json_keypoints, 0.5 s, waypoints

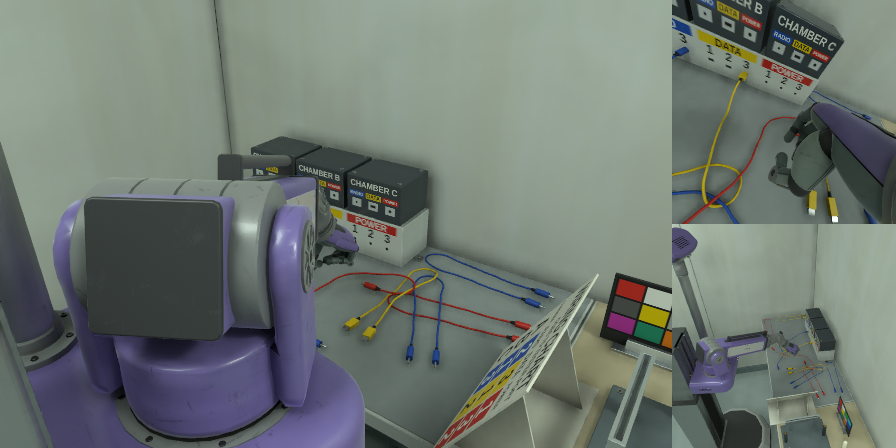R 515 349 842, -6 25 -97, 99 -7 -8, 4, tips 18 31 104, 18 64 105, 6 36 87, -9 32 79, -18 33 70. Base. Camera -125 -338 1423, 62 63 -46, 71 -71 -2
{"arm": {"points": [521.7, 318.8, 958.3, 502.8, 349.4, 843.1, 527.0, 347.7, 841.3], "thumb": [17.6, 31.1, 104.2], "index": [18.2, 64.4, 105.4], "middle": [6.3, 36.4, 87.0], "ring": [-8.7, 31.8, 78.5], "little": [-18.1, 32.6, 70.2]}, "base": [0.0, 0.0, 0.000]}

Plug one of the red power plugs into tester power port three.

{"arm": {"points": [623.3, 239.7, 919.6, 602.1, 271.4, 805.2, 626.1, 274.9, 804.3], "thumb": [17.6, 30.9, 104.3], "index": [18.1, 64.4, 105.4], "middle": [6.3, 36.6, 87.2], "ring": [-8.7, 31.5, 78.6], "little": [-17.9, 32.8, 70.6]}, "base": [0.0, 0.1, 0.000]}
